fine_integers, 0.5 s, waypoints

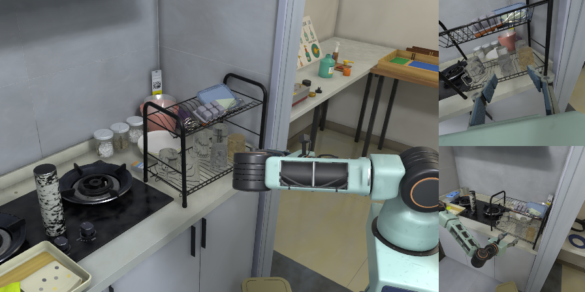R 415 -416 141, 80 -54 -27, -56 -83 1, 78. Base. Camera 270 849 860, 20 -86 -48, -97 -25 4
41471,-41587,14131,21516,-6425,16318,7783,0,0,0

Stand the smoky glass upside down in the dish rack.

done
